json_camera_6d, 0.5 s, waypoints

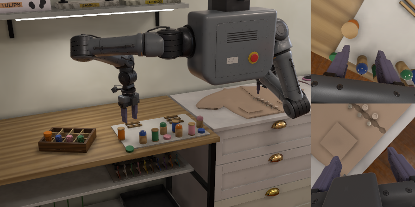R 619 -67 2056, 17 66 73, 95 8 -29, 94. L -126 71 1820, 2 94 35, 72 -26 65, 52. Camera 812, -2 -94 -35
{"right": {"position": [0.619, -0.067, 2.056], "rotation": [0.252, -0.744, 0.619, 0.953, 0.080, -0.292], "gripper": 0.094}, "left": {"position": [-0.126, 0.071, 1.820], "rotation": [-0.695, -0.235, 0.680, 0.719, -0.255, 0.646], "gripper": 0.052}}

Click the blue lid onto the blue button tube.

{"right": {"position": [0.619, -0.066, 2.056], "rotation": [0.253, -0.744, 0.619, 0.953, 0.081, -0.292], "gripper": 0.094}, "left": {"position": [0.039, 0.061, 1.848], "rotation": [-0.172, -0.335, 0.926, 0.985, -0.079, 0.154], "gripper": 0.052}}
